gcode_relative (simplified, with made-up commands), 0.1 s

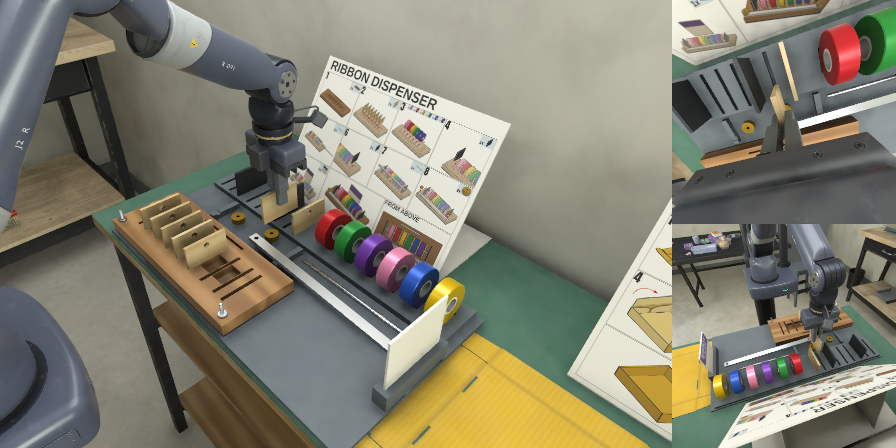R 584 69 103, 1 -1 -100, 0 -100 1, 6. Base. Camera 121 -549 637, 55 56 -61, 72 -70 1

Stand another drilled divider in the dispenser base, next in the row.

G91 G1 X-24.0 Y-3.7 Z3.1 A0.0 B0.0 C0.0 S0.0
